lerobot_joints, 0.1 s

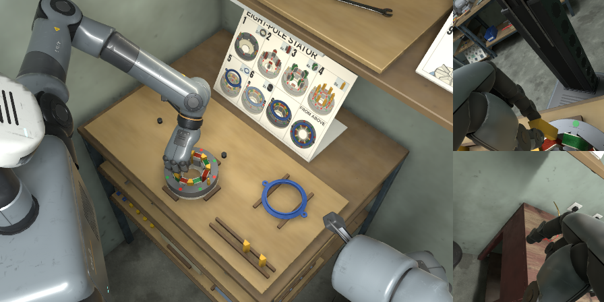R joints 62 84 -34 104 -100 82 -145, 555 -243 495, 0 0 -100, 100 0 0, 71, tips 17 -13 122, 29 105 124, 6 44 75, -13 40 67. L joints 25 89 -54 118 116 -70 -108, 328 317 126, -1 -1 -100, 64 76 -1, 1, tips 18 -32 123, 24 -55 125, 6 -45 64, -14 -42 56. Torso joints 861. Base. Camera 241 -392 1200, 17 55 -82, 95 -31 -1
{"right_j1.pos": 62.5, "right_j2.pos": 84.4, "right_j3.pos": -33.9, "right_j4.pos": 103.9, "right_j5.pos": -99.5, "right_j6.pos": 81.9, "right_j7.pos": -145.1, "right_grip.pos": 74, "right_thumb_x.pos": 16.8, "right_thumb_y.pos": -13.0, "right_thumb_z.pos": 121.8, "right_index_x.pos": 29.0, "right_index_y.pos": 104.9, "right_index_z.pos": 123.5, "right_middle_x.pos": 5.6, "right_middle_y.pos": 44.1, "right_middle_z.pos": 75.4, "right_ring_x.pos": -13.1, "right_ring_y.pos": 39.8, "right_ring_z.pos": 67.3, "left_j1.pos": 25.4, "left_j2.pos": 89.2, "left_j3.pos": -54.4, "left_j4.pos": 118.0, "left_j5.pos": 116.1, "left_j6.pos": -70.0, "left_j7.pos": -108.0, "left_grip.pos": 1, "left_thumb_x.pos": 17.7, "left_thumb_y.pos": -31.8, "left_thumb_z.pos": 123.3, "left_index_x.pos": 24.2, "left_index_y.pos": -54.5, "left_index_z.pos": 124.8, "left_middle_x.pos": 5.6, "left_middle_y.pos": -44.8, "left_middle_z.pos": 63.9, "left_ring_x.pos": -13.5, "left_ring_y.pos": -42.4, "left_ring_z.pos": 56.2, "t1.pos": 860.7, "forward.pos": 0.0, "left.pos": 0.0, "turn_left.pos": 0.0}

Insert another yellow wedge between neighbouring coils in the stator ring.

{"right_j1.pos": 62.5, "right_j2.pos": 84.4, "right_j3.pos": -33.9, "right_j4.pos": 103.9, "right_j5.pos": -99.5, "right_j6.pos": 82.0, "right_j7.pos": -145.1, "right_grip.pos": 74, "right_thumb_x.pos": 16.8, "right_thumb_y.pos": -12.7, "right_thumb_z.pos": 121.9, "right_index_x.pos": 29.1, "right_index_y.pos": 104.9, "right_index_z.pos": 123.5, "right_middle_x.pos": 5.6, "right_middle_y.pos": 44.1, "right_middle_z.pos": 75.3, "right_ring_x.pos": -13.1, "right_ring_y.pos": 39.7, "right_ring_z.pos": 67.6, "left_j1.pos": 25.4, "left_j2.pos": 88.9, "left_j3.pos": -54.5, "left_j4.pos": 118.0, "left_j5.pos": 115.3, "left_j6.pos": -70.2, "left_j7.pos": -108.5, "left_grip.pos": 0, "left_thumb_x.pos": 21.0, "left_thumb_y.pos": -44.4, "left_thumb_z.pos": 120.0, "left_index_x.pos": 23.2, "left_index_y.pos": -40.7, "left_index_z.pos": 118.9, "left_middle_x.pos": 5.6, "left_middle_y.pos": -44.8, "left_middle_z.pos": 63.8, "left_ring_x.pos": -13.3, "left_ring_y.pos": -42.0, "left_ring_z.pos": 56.9, "t1.pos": 860.7, "forward.pos": 0.0, "left.pos": 0.0, "turn_left.pos": 0.0}
